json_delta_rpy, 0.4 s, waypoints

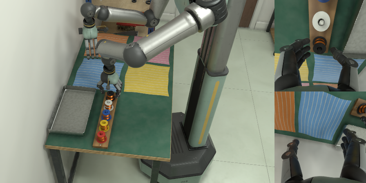R 541 -137 193, 0 0 -100, -4 100 0, 125, tips 0 -72 145, 23 70 147, 0 70 147, -23 70 147. L 465 82 63, -1 0 -100, 96 -27 0, 57, tips 0 39 145, 23 -36 147, 0 -36 147, -23 -36 147. Base. Camera 574 1286 1294, -15 -69 -71, -99 17 4

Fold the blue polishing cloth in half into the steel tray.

{"right": {"position": {"x": -8.5, "y": -10.5, "z": -21.2}, "rotation": {"roll": 0.0, "pitch": 0.1, "yaw": 10.3}, "grip": 0.76, "thumb": {"thumb_x": 0.0, "thumb_y": 13.6, "thumb_z": 0.0}, "index": {"index_x": 0.0, "index_y": -17.1, "index_z": 0.0}, "middle": {"middle_x": 0.0, "middle_y": -17.1, "middle_z": 0.0}, "ring": {"ring_x": 0.0, "ring_y": -17.1, "ring_z": 0.0}}, "left": {"position": {"x": 0.5, "y": -0.7, "z": 30.0}, "rotation": {"roll": 0.1, "pitch": 0.0, "yaw": 0.0}, "grip": 0.36, "thumb": {"thumb_x": 0.0, "thumb_y": -5.6, "thumb_z": -0.5}, "index": {"index_x": 0.0, "index_y": 3.0, "index_z": 0.0}, "middle": {"middle_x": 0.0, "middle_y": 3.1, "middle_z": 0.0}, "ring": {"ring_x": 0.0, "ring_y": 3.1, "ring_z": 0.0}}, "base": {"forward": -0.1, "left": 0.0, "turn_left": 0.0}}
